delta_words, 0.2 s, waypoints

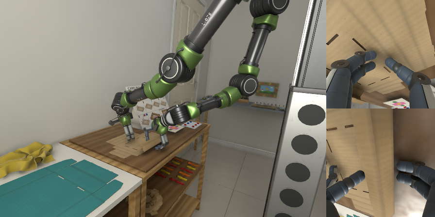R -33 388 885, -30 94 18, 81 35 -48, 51, tips 0 -34 132, 12 34 133, -12 34 133. L -157 380 951, 25 96 16, -33 -7 94, 15, tips 0 17 145, 12 -16 146, -12 -16 147. Base. Camera 1195, 1 22 98, 100 -6 0

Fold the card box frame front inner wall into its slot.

R left 8 up 7 away 4 tipaway 4 tipleft 7 close 4t500503499i500497499m500498499 L right 7 down 15 near 3 tipaway 1 cw 1 tipright 1 open 9t500501500i500483507m500501500
